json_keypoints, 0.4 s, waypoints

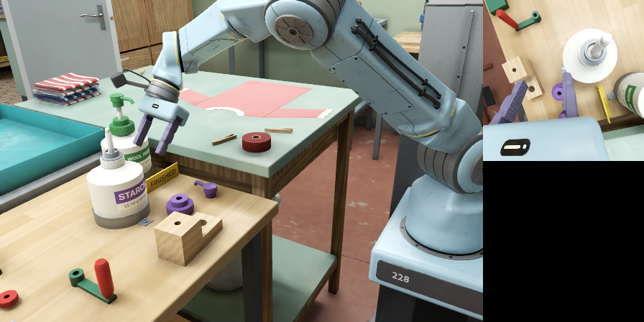R 328 -538 172, 62 -10 -78, -15 -99 1, 60. Base. Camera 844 51 475, -75 -51 -43, -55 84 -4
{"arm": {"points": [253.1, -525.6, 264.6, 334.0, -497.8, 171.3, 321.9, -577.3, 171.8]}, "base": [0.0, 0.0, 0.000]}

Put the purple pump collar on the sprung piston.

{"arm": {"points": [264.9, -530.2, 255.1, 314.3, -476.0, 151.9, 334.3, -553.9, 151.9]}}
